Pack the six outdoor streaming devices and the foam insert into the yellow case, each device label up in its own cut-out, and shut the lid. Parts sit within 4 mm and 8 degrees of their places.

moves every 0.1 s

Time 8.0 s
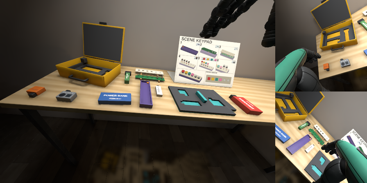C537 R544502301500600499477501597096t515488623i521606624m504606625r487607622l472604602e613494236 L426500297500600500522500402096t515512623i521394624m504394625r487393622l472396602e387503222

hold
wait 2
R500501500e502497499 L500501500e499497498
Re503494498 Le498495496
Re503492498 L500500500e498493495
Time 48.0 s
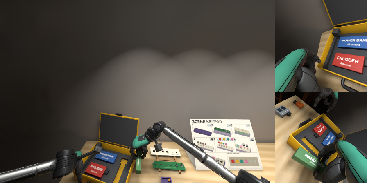C518 R500626348500600500400500509023t516526624i524564625m507564625r490542556l478542551e582591292 L429630328500600501555501417050t515498625i515409626m506457574r490460566l478460560e383553253

R451503502500505500500 L482519460499473500500e495510490
R451506503501509500500 L486515469498480500500
R456506502501512500500 L491510479498487500500
R467504501501511501500 L496505489499493501500
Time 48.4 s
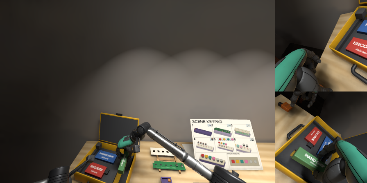C518 R480628349501600500402501521023t516526624i524564625m507564625r490542556l478542551e568594296 L423636315501600500578500437050t515498625i515409626m506457574r490460566l478460560e381556249

R478502501500507501500
R490501501500504500500
hold
hold
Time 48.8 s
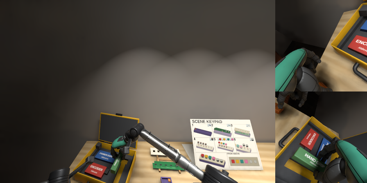C518 R474629350501600500404501528023t516526624i524564625m507564625r490542556l478542551e564594296 L423637314500600500579500439050t515498625i515409626m506457574r490460566l478460560e381557249

R500500499501500501500
hold
hold
R502504500
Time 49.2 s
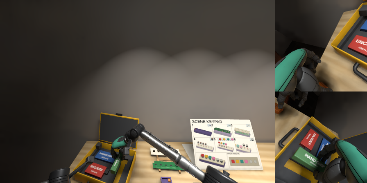C518 R474629350500600500404500528023t516526624i524564625m507564625r490542556l478542551e564595296 L423637314500600500579500439050t515498625i515409626m506457574r490460566l478460560e381557249

R503510500500499500500
R503519499
R502525499500499499500
R501528499500500496500
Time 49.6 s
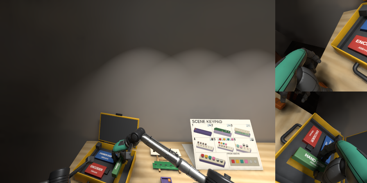C518 R475637349501600500404501527023t516526624i524564625m507564625r490542556l478542551e564596294 L423637314500600500579500439050t515498625i515409626m506457574r490460566l478460560e381557249

R499525500501500494500
R499518500501500494500
R499509500501500495500
R500503500501500497500
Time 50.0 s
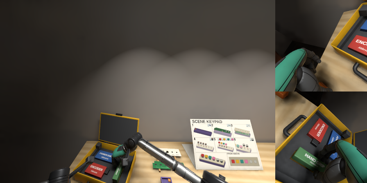C518 R475645350509600501404508527023t516526624i524564625m507564625r490542556l478542551e561597294 L423637314500600500579500439050t515498625i515409626m506457574r490460566l478460560e381557249

R500500500
hold
hold
R500501500
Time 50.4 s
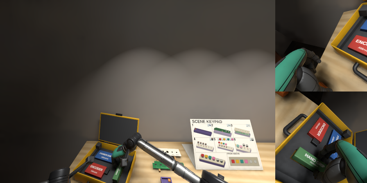C518 R475645350510600501404509527023t516526624i524564625m507564625r490542556l478542551e561597295 L423637314500600500579500439050t515498625i515409626m506457574r490460566l478460560e381557249

R500502500500499500500
R500503500
R499503500
R499502499
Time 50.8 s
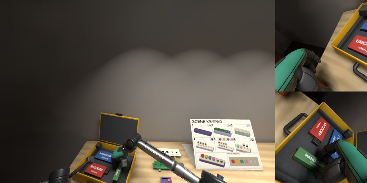C518 R475647350510600501404509526023t516526624i524564625m507564625r490542556l478542551e560597294 L423637314500600500579500439050t515498625i515409626m506457574r490460566l478460560e381557249

R499501499
R500501499500500502500
R501503499499500505500
R502504500499500506500
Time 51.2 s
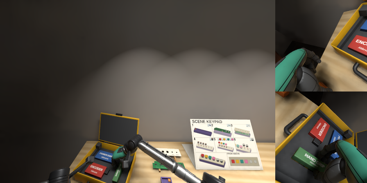C518 R474648349505600501404505526023t516526624i524564625m507564625r490542556l478542551e561598293 L423637314500600500579500439050t515498625i515409626m506457574r490460566l478460560e381557249

R503505500499500506500
R502505501499500504500
R501504500500500503500
hold
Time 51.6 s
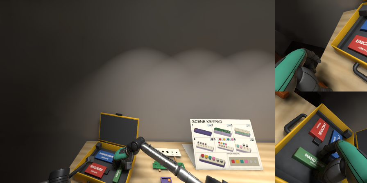C518 R475650350500600500403499526023t516526624i524564625m507564625r490542556l478542551e563600292 L423637314500600500579500439050t515498625i515409626m506457574r490460566l478460560e381557249

hold
hold
hold
R500501500t501509498i500496499m499495498 L498502496500495500500
Rt500503500i500499500m500498500 L496506490500490499500
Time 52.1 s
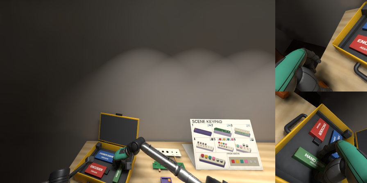C518 R475650350500600500403499526024t516526624i524564625m506565625r490542556l478542551e563600292 L422638313500600500582500443050t515498625i515409626m506457574r490460566l478460560e381557249

Rt500499500i500501500m500501500 L493511483500483499500
Rt500499500i500501500m500501500 L490515478500477500500
R501498500t500498500i500502500m500502500 L488518476500473500500e502511500
R501492500t500497500i500503500m500503500 L489517476501474500500e502510500
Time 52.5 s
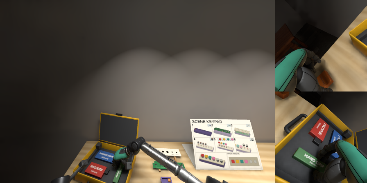C518 R475649350500600500403500526028t516524624i524567625m506567626r490542556l478542551e563600292 L418644303501600500597499474050t515498625i515409626m506457574r490460566l478460560e382561248

R500482500t500494500i500507500m500508500r500499501l500499501 L492513481500480500500
R501473499t500493500i500509500m500509500r501497503 L495509487500487500500
R504466499500502500500t500496500r500498506l501498505 L497504494500493500500
R510465499499506500500l501499503
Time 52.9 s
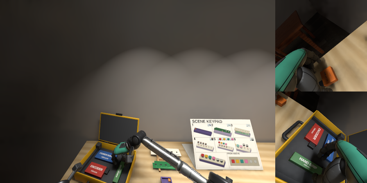C518 R476637349500600500404499528043t515518624i524576625m506576626r490540560l478540554e565598293 L416647299501600501600499491050t515498625i515409626m506457574r490460566l478460560e382564248

R523473497499513500500r500500503l501498504
R536484495500520500500r500500502l500499504
R547492493500525500500r500500502
R552496492499528500500r500500502l500500503
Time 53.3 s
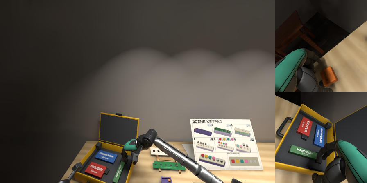C518 R492631347499600500417499556043t515518624i524576625m506576626r490540563l478539558e579597288 L416647299501600500600499491050t515498625i515409626m506457574r490460566l478460560e382564248

R554499492499530500500r500500502
R554499492500530500500r500500502
R554499492500530500500e538488473
R555500492499530500500
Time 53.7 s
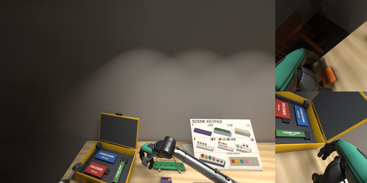C518 R515631344499600501450499586043t515518624i524576625m506576626r490540566l478539560e596595276 L416647299501600500600499491050t515498625i515409626m506457574r490460566l478460560e382564248

R555501491499530499500
R554503490499530499500 L500500499
R553505490500530499500
R554508490500531499500
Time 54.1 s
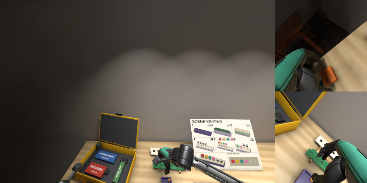C518 R538632339499600501492499600043t515518624i524576625m506576626r490540566l478539560e609587265 L416647299501600500600499491050t515498625i515409626m506457574r490460566l478460560e382564248

R554509490499531499500
R554509490499531500500
R554508490499531500500
R554508489499531499500
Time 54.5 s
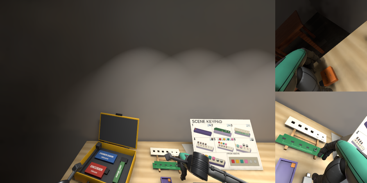C518 R560635335498600501536500593043t515518624i524576625m506576626r490540566l478539560e616579256 L416647299501600500600499491050t515498625i515409626m506457574r490460566l478460560e382564248

R553508487499531499500
R552508484499531499500
R549506480499531499500
R546505476499531499500
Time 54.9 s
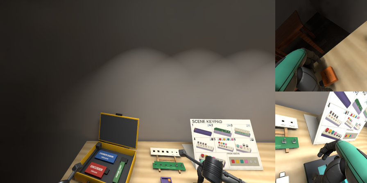C518 R581637328499600501573500568043t516518624i524576625m506576626r490540566l478539560e618579246 L416647299501600500600499491050t515498625i515409626m506457574r490460566l478460560e382564248

R544504474499531499500
R544504473499531499500e494510474
R544504473499531499500e494509476
R543505473499531499500e492510478
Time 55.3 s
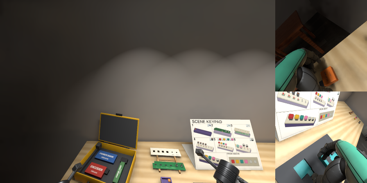C517 R599639317499600501595500530043t516518624i524576625m506576626r490540566l478539560e616583234 L416648299501600500600499491050t515498625i515409626m506457574r490460566l478460560e382564248

R539507475499528499500e491511481
R533510478499524499500e492509485
R522512485499516500500
R512510492499509500500
